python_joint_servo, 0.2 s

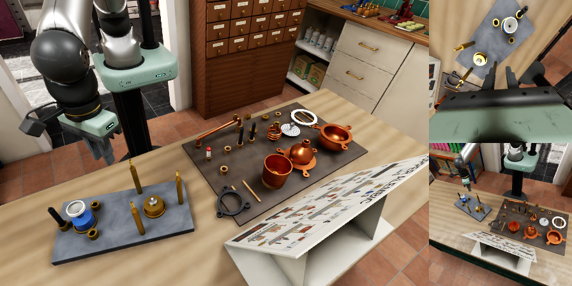R joints 11 42 -13 76 10 63 31, 626 -195 197, 1 0 -100, -83 -56 -1, 23. Torso joints 583. Base. Camera 1053 -181 588, -61 39 -69, 51 86 4
arm.servo_j([0.190, 0.735, -0.220, 1.324, 0.172, 1.096, 0.541])
arm.gripper.move(0.023)
torso.move(0.583)
base.move(0.000, 0.000, 0.000)

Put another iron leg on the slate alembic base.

arm.servo_j([0.119, 0.686, -0.188, 1.413, 0.145, 1.051, 0.506])
